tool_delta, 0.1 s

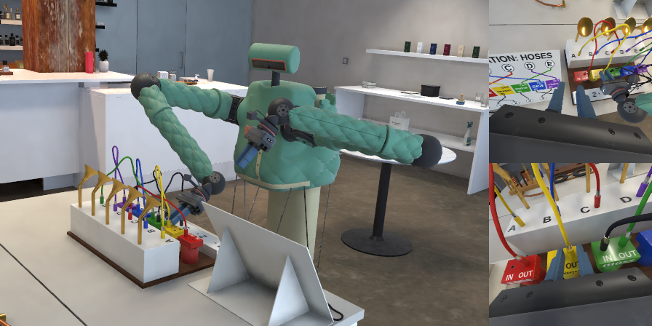R -211 659 1741, -64 51 -58, -67 0 74, 23. L 15 412 1629, -57 79 -24, -39 0 92, 23. Base. Camera 780, 2 25 97, 100 -6 0

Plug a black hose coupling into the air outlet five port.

R514500484500500500500 L500500500 B500500500
